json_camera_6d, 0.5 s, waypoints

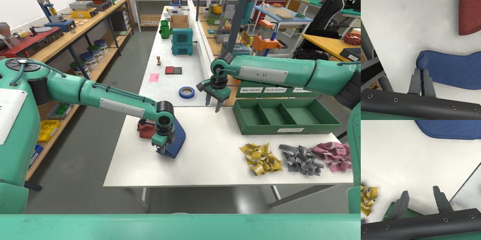R 154 -65 662, 0 66 75, -64 -58 50, 50. L -75 135 628, -8 76 64, 44 -55 71, 4. Base. Head 0 49. Camera 632, 0 -66 -75
{"right": {"position": [0.154, -0.065, 0.662], "rotation": [-0.767, 0.483, -0.422, -0.642, -0.579, 0.503], "gripper": 0.050}, "left": {"position": [-0.075, 0.135, 0.628], "rotation": [-0.894, -0.342, 0.289, 0.439, -0.550, 0.710], "gripper": 0.004}, "base": [0.000, 0.000, 0.000], "head": [-0.001, 0.849]}

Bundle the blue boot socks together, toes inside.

{"right": {"position": [0.154, -0.065, 0.662], "rotation": [-0.767, 0.483, -0.422, -0.642, -0.579, 0.503], "gripper": 0.050}, "left": {"position": [-0.055, 0.107, 0.657], "rotation": [-0.897, -0.338, 0.285, 0.412, -0.403, 0.817], "gripper": 0.006}, "base": [0.000, 0.000, 0.000], "head": [-0.001, 0.848]}
